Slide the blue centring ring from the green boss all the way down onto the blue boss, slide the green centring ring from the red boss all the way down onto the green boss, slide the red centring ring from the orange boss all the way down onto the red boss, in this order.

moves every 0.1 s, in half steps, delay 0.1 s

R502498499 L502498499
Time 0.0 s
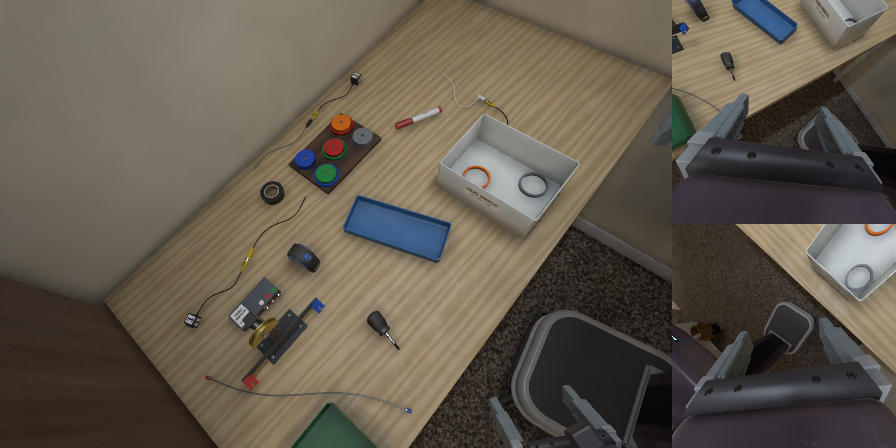C564 R619641333472590467485530594094e663534323 L549657248487573567599504515094e580550213

B503500502
B511499506
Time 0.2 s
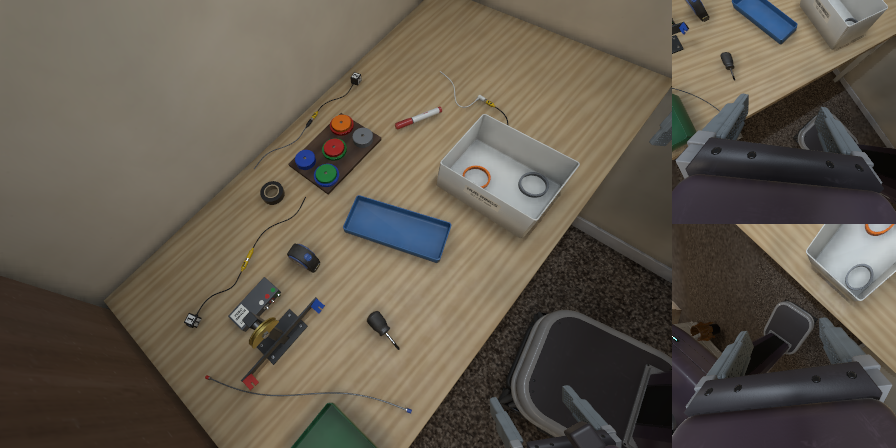C564 R619641333472590467485530594094e663534323 L549657248487573567599503515094e580550213

R501500502 B522498511
B532498516
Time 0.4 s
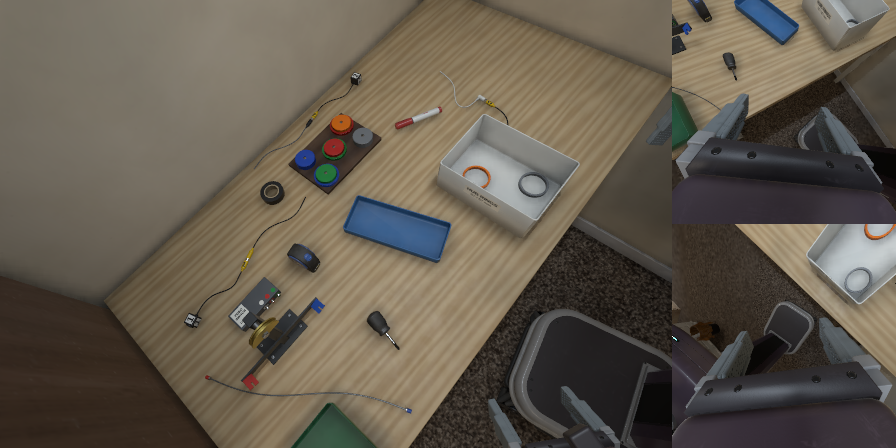C564 R616641334472590467483530594094e661534324 L547657248486573567599504516094e579550213

B541498521
B550497525
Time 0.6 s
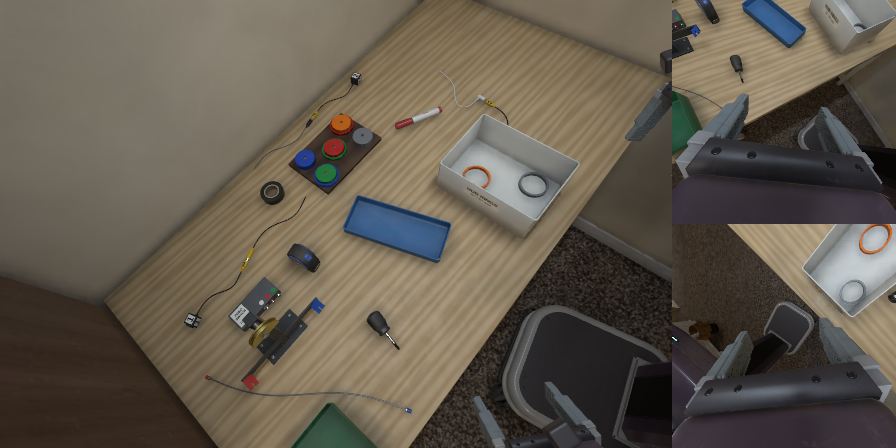C564 R608641337473590466481530593094e654534327 L541657249484573567598504519094e574550215

B556497529
B561497532
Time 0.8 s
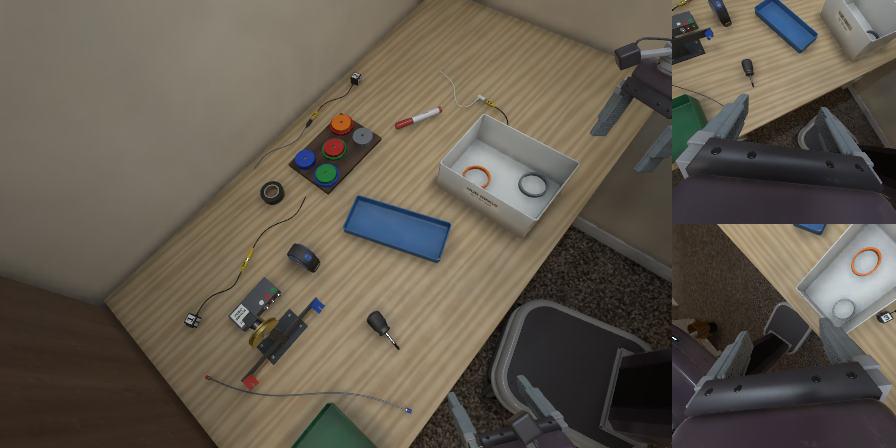C564 R595641341475590465477530593094e642534333 L532657251482573566597504523094e567551218

B564497533
B565497532
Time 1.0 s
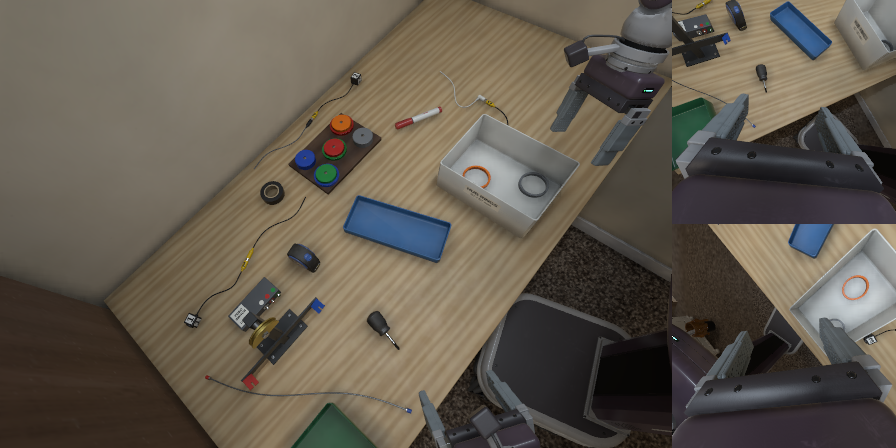C564 R579641346477590463473530591094e628534339 L521657252478573565596504528094e558550221

B564497532
B561497531
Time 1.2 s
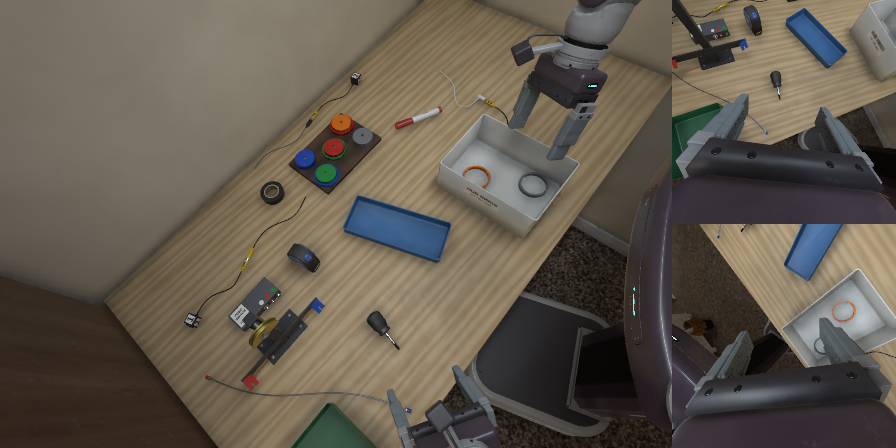C564 R563641349479590462468530590094e612534345 L509657253475573564595503533094e549550223

B556497529
B550497526
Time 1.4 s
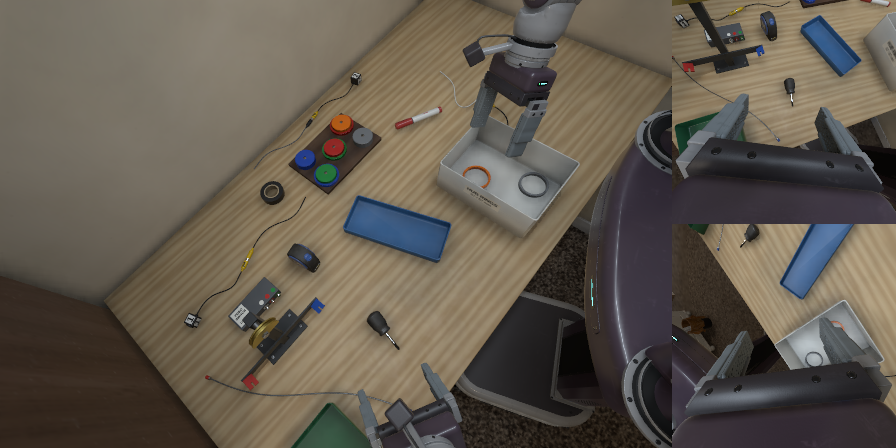C564 R548641352481590461464530588094e597534350 L498657253473573563593503537094e539550225

B541498521
B532498517
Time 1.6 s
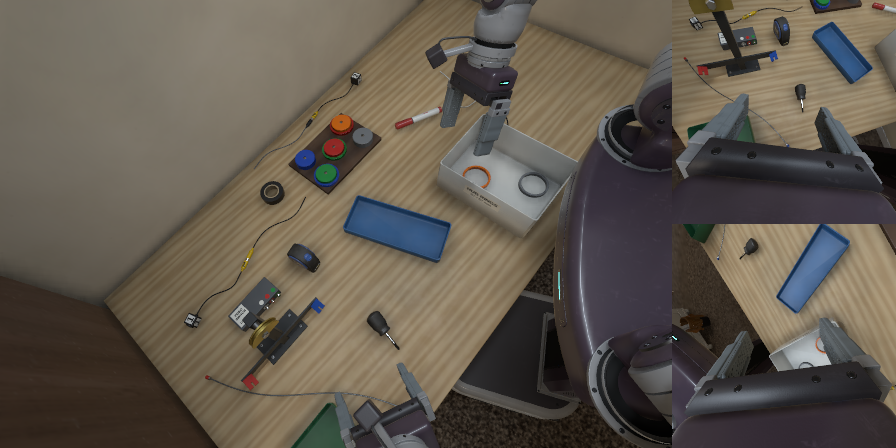C564 R535641353482590460461530587094e584533354 L490657253470573561591503540094e531550227

B522498511
B512499506
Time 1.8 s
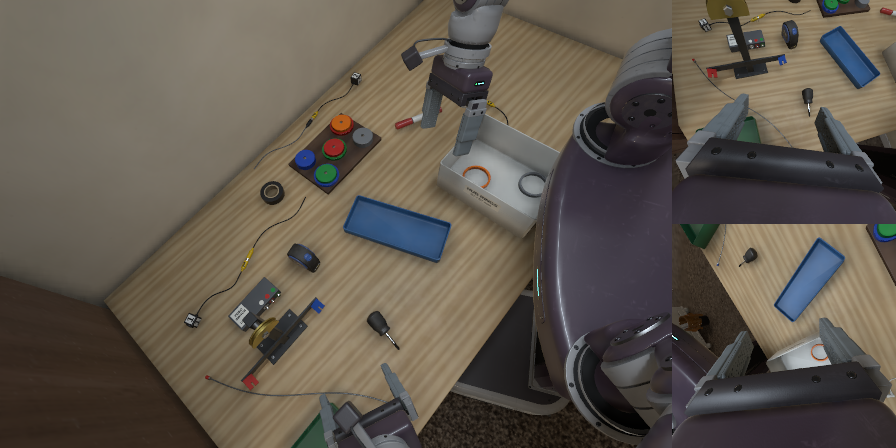C564 R528641354483590460459530586094e575533355 L485657252469573561590503542094e526550227

hold
hold
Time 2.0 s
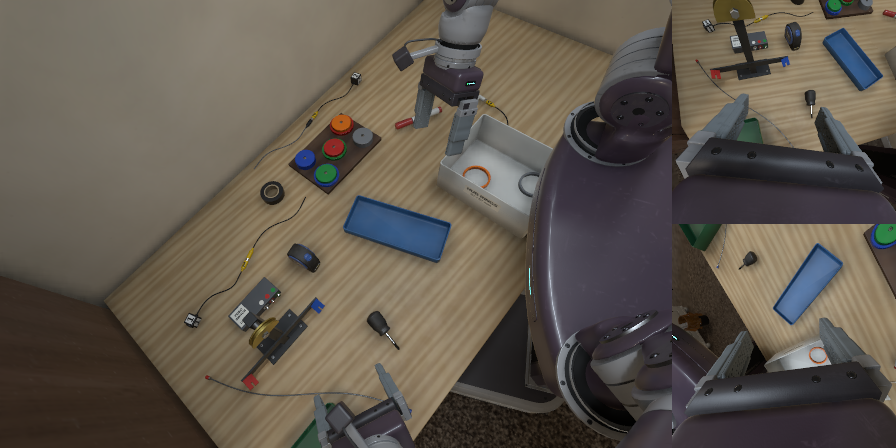C564 R526641354483590460458530586094e572533356 L483657252468573561590503543094e524550228

hold
hold
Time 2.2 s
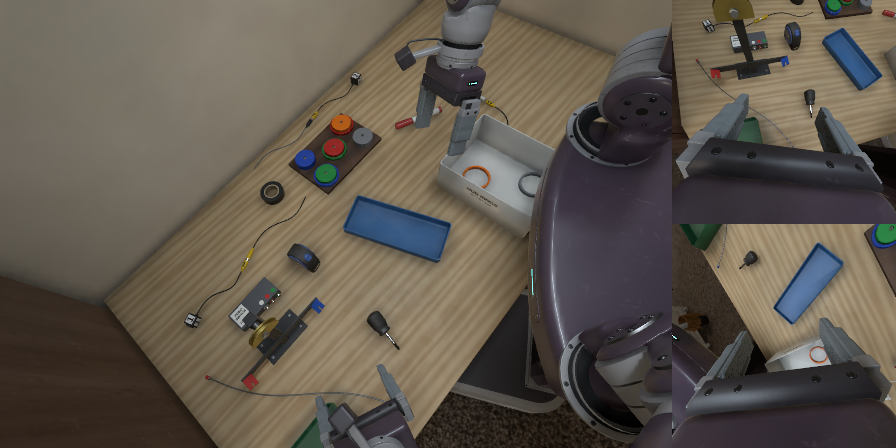C564 R527641354483590460458530586094e572533356 L484657252468573561590504543094e524550228

hold
hold
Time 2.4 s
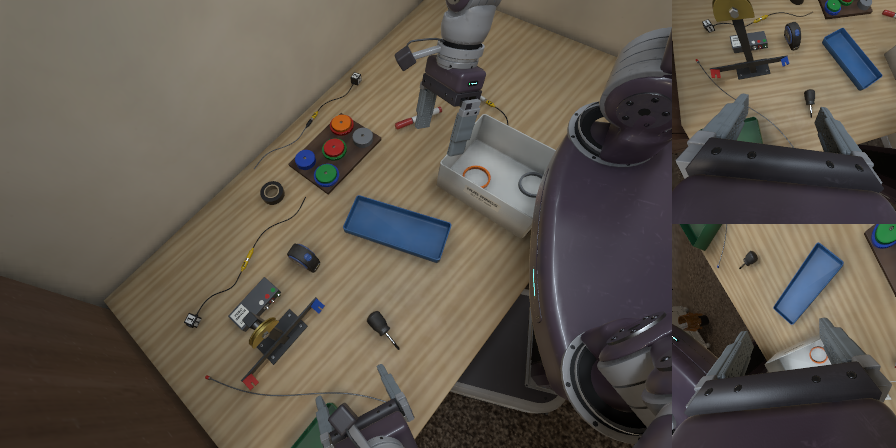C564 R527641354483590460458530586094e571534357 L484657252468573561590503543094e524550228

L503498501
hold
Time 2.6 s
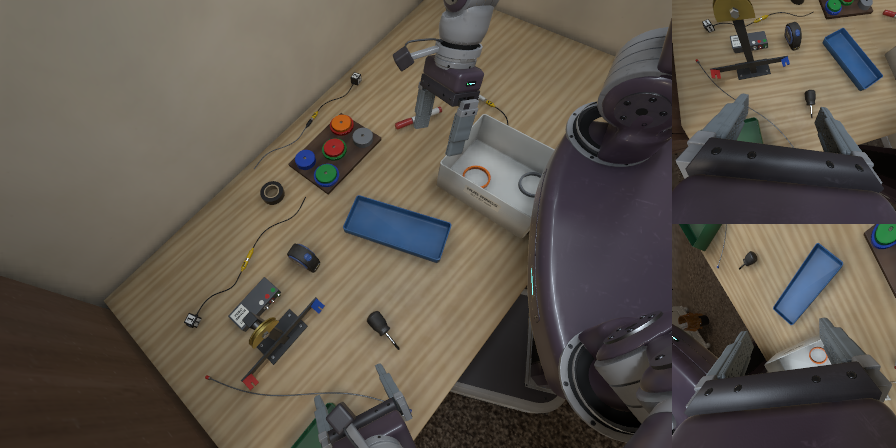C564 R526641354483590460458530586094e571534357 L484657252468573561590503543094e524550228

hold
R499500503501500502478
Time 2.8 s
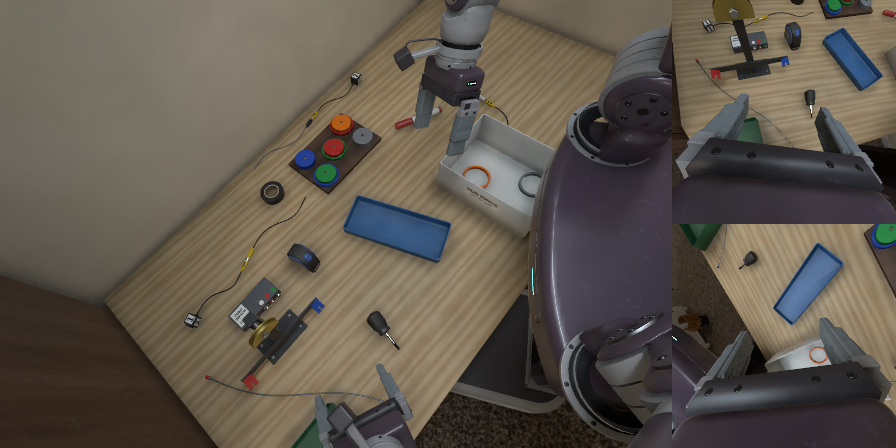C564 R527641354483590460458530586094e571534357 L484657252468573561590503543094e524550228

R480508510502504506500
R461518520506510509500
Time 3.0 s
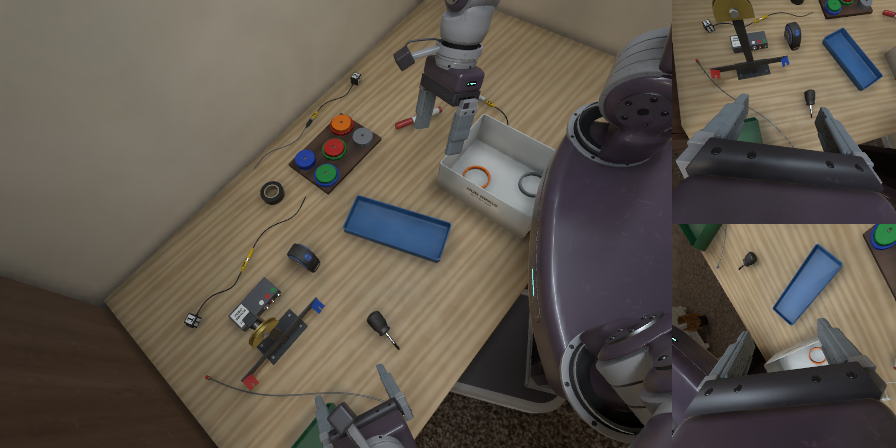C564 R526641354482590460458529586074e571534357 L484657252468573561590503543094e524550228

R437530531508514516500
R417540539511518522500
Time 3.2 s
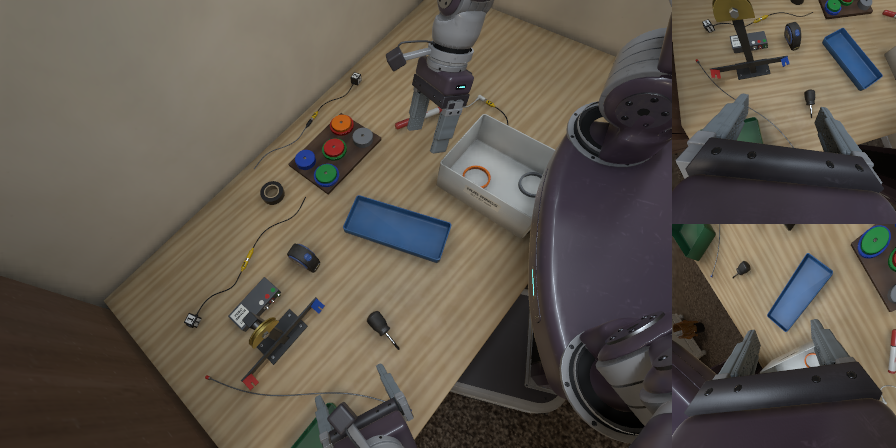C564 R520644357477590463461526588072e569535358 L484657252468573561590503543094e524550228

R406548546511520523500
R404554547510522526500
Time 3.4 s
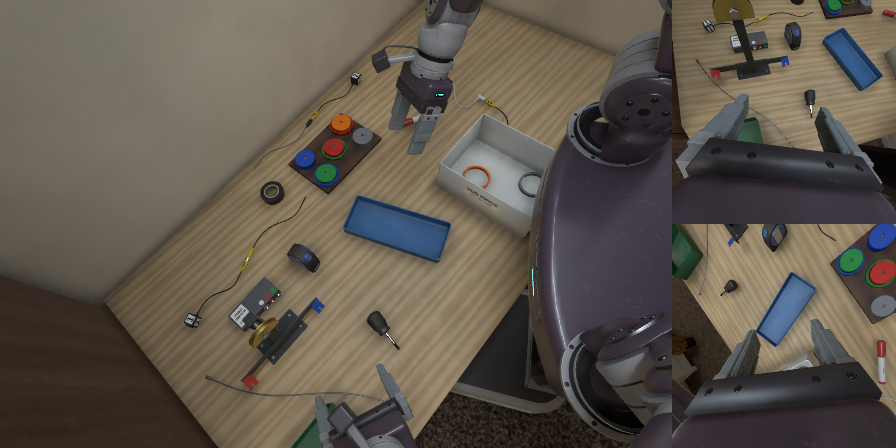C564 R510649361467589469465520592072e563538361 L484657252468573561590503543094e524550228

R404560547511522528500
R409562547511522528500
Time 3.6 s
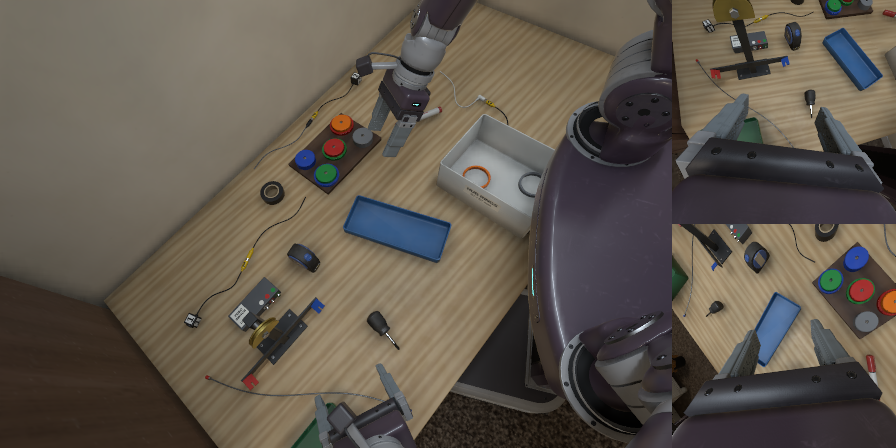C564 R499656366457587474471514595072e557545364 L484657252468573561590503543094e524550228

R413564545508520527500
R416568542508520527500
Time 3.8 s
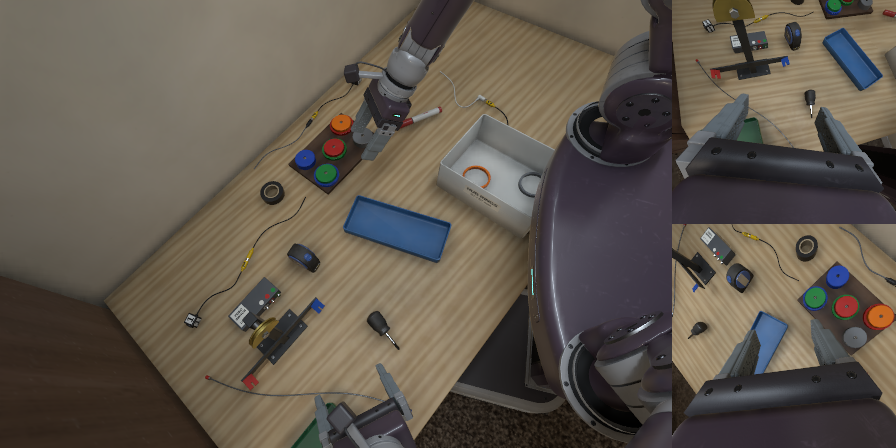C564 R489663371448583481477508597072e552553366 L484657252468573561590503543094e524550228

R423568539508518525500
R434564535505516524500
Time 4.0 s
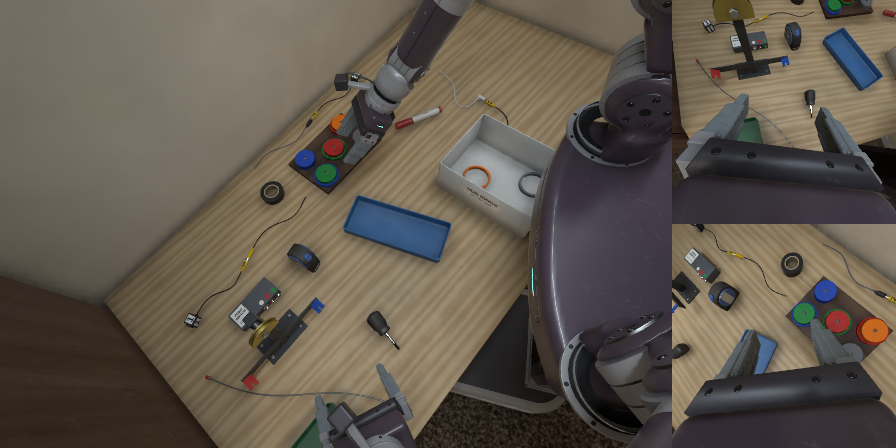C564 R480671376439578486483504598072e547563367 L484657252468573561590503543094e524550228

R450550526504512520500
R466536518503508514500
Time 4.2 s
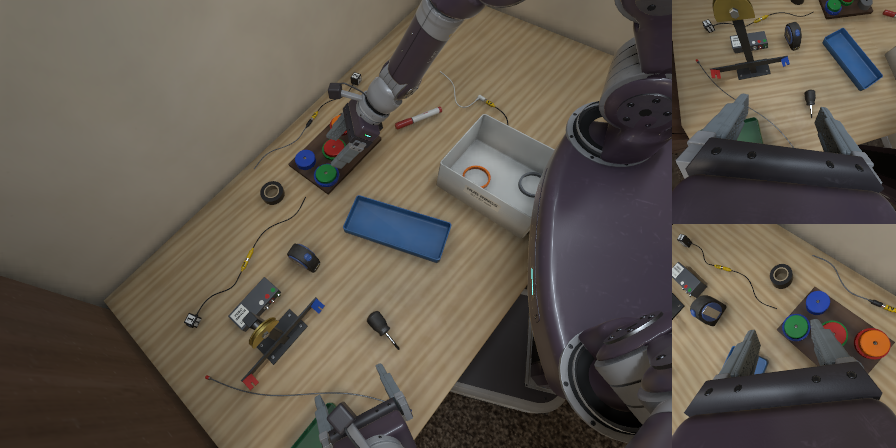C564 R473678379433574490488502599072e544574368 L484657252468573561590503543094e524550228

R485516510
hold
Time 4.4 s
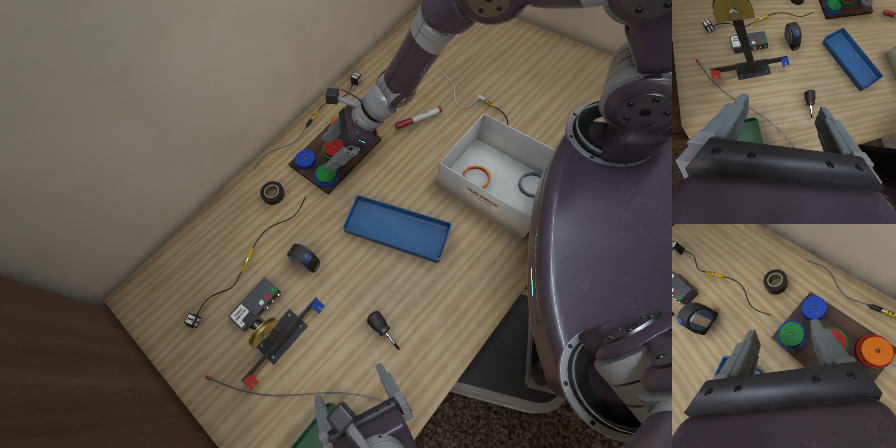C564 R470681381430571492490501599072e542580369 L484657252468573561590503543094e524550228

R503498501
hold
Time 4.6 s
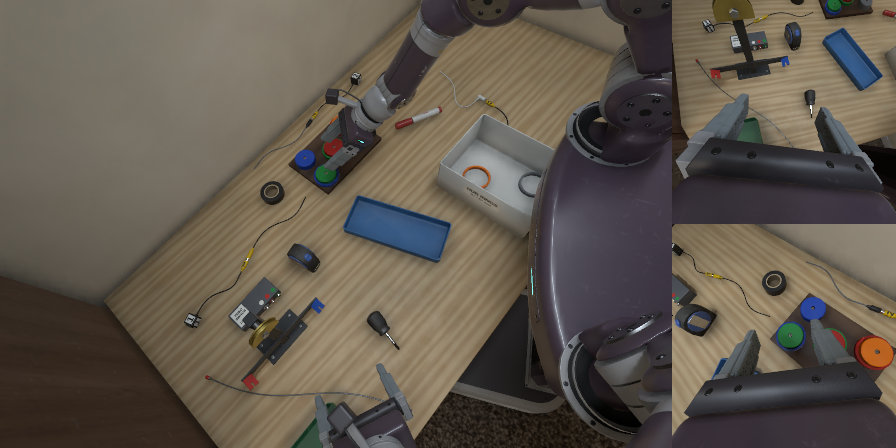C564 R469681381430571493490500599072e542581369 L484657252468573561590503543094e524550228

hold
R494510500502502493500
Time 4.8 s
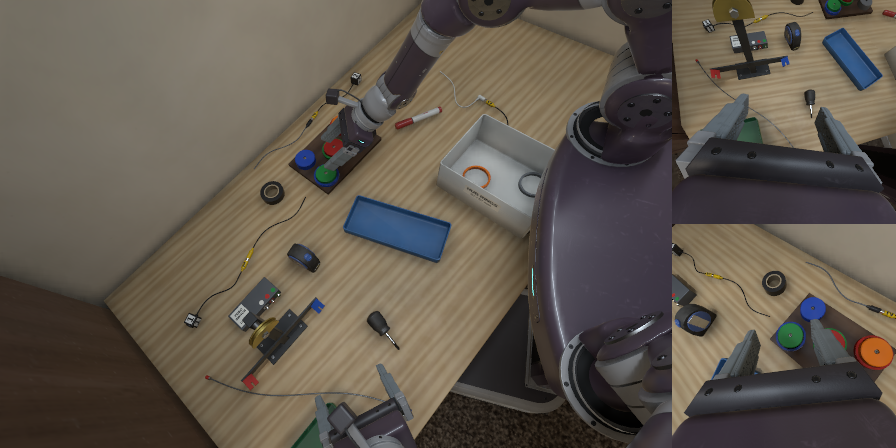C564 R469681381430571493490500600072e542581369 L484657252468573561590503543094e524550228

R486524501502502484500
R480548504504500477500
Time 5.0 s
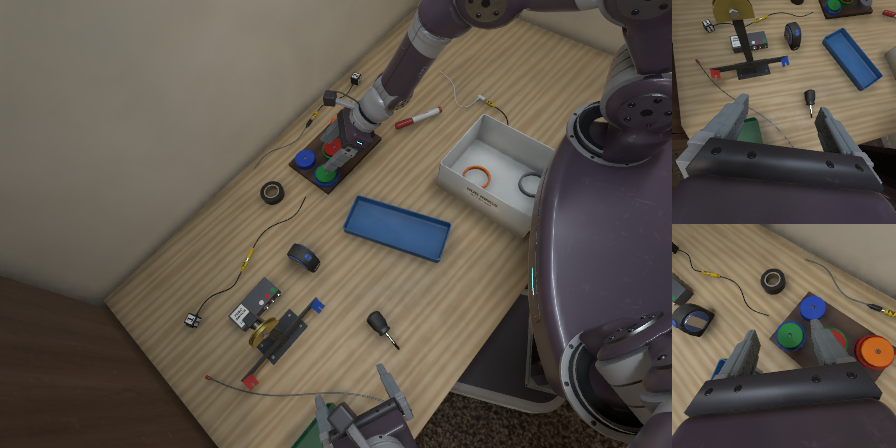C564 R468683381433574494491500600072e541581369 L484657252468573561590503543094e524550228

R478566504504500473500
R482566503503502475500
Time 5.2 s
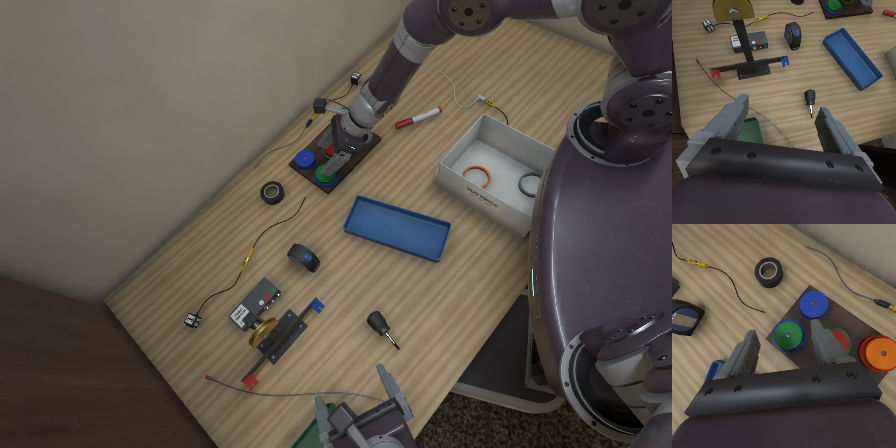C564 R466689381440580494491500600072e536584369 L484657252468573561590504543094e524550228

R488554503503502481500
R494530502
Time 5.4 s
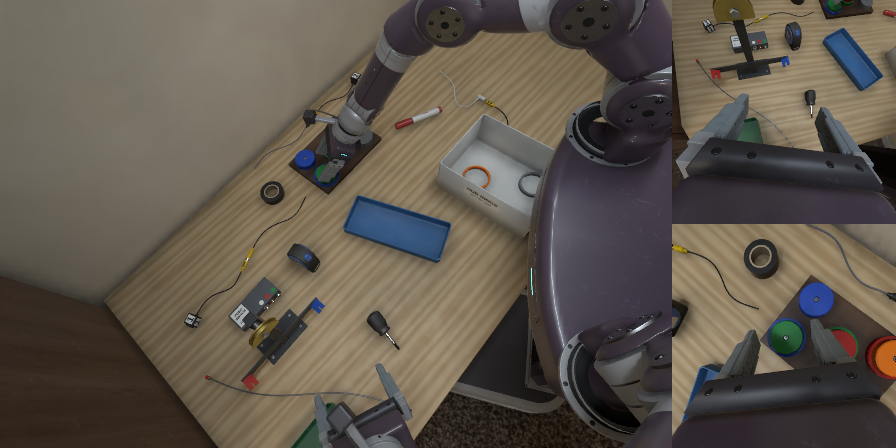C564 R464697382448585495491500600072e530588370 L484657252468573561590503543094e524550228

R500506500501500497500
hold
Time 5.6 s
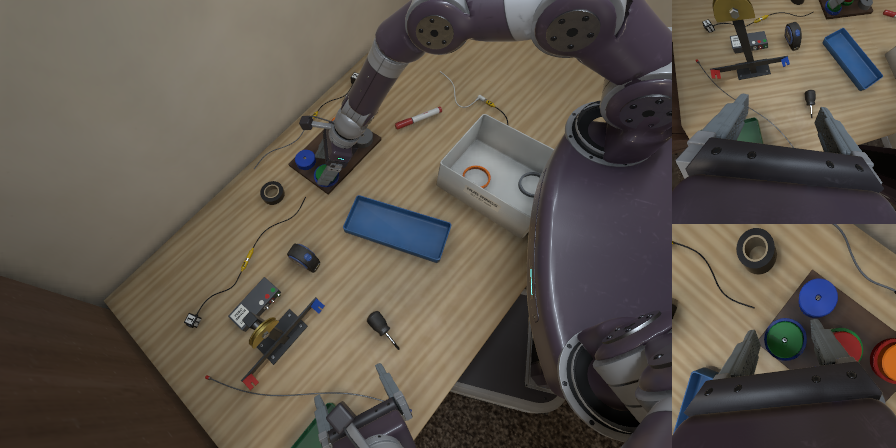C564 R463699382450586496491500600072e527591370 L484657252468573561590503543094e524550228

hold
hold
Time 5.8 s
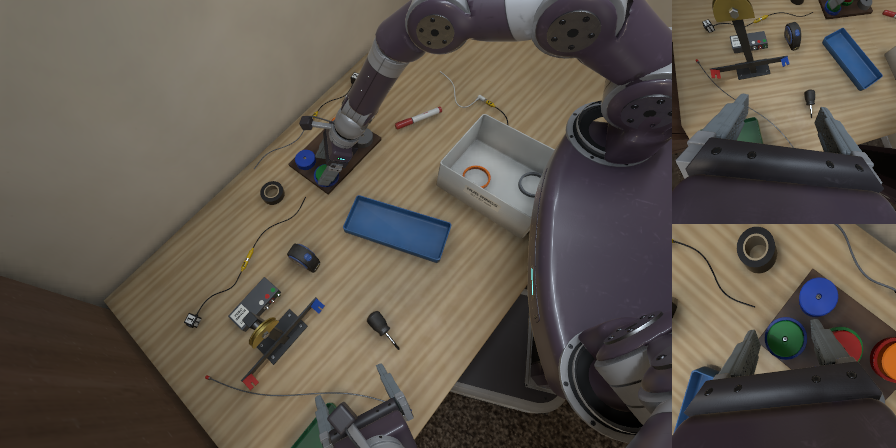C564 R463699382450587496491500600072e526590370 L484657252468573561590503543094e524550228

hold
hold
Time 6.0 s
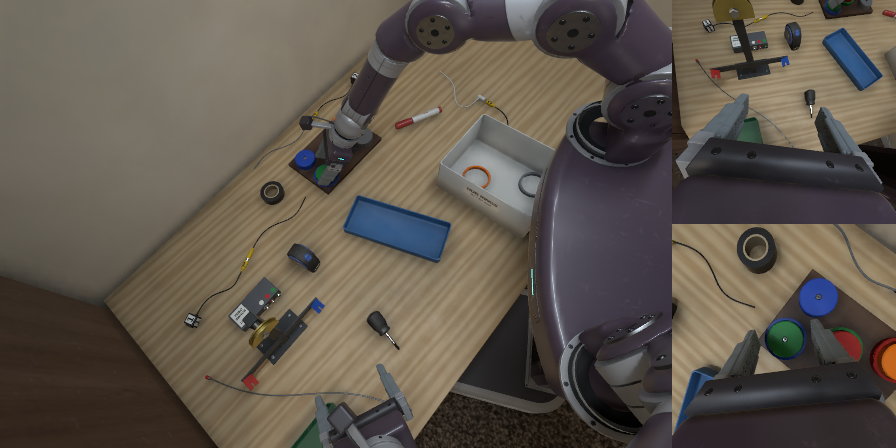C564 R463699382450587496491499600072e526590370 L484657252468573561590503543094e524550228

hold
R503496501
hold
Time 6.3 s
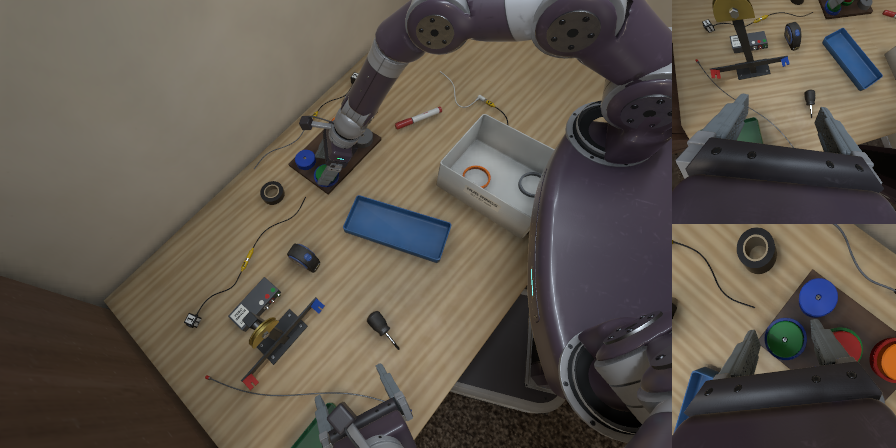C564 R463699382450587496491499600072e526590370 L484657252468573561590503543094e524550228

hold
hold
R504500499
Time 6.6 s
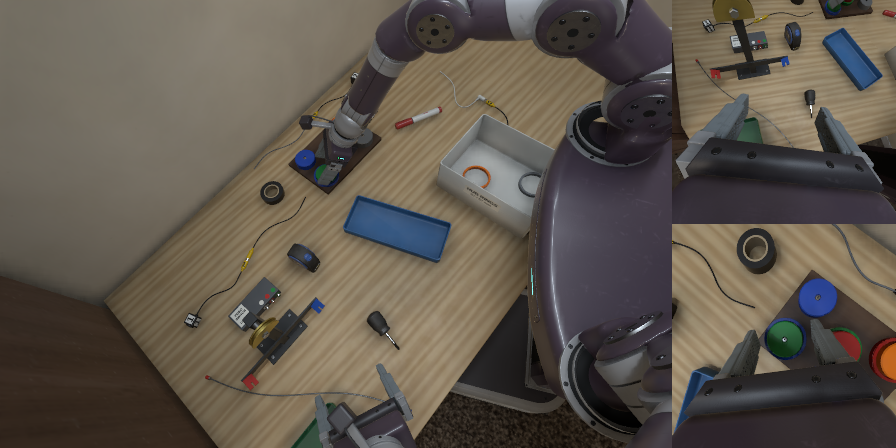C564 R463699382450587496491499600072e526590370 L484657252468573561590503543094e524550228

R502506499
R503508501
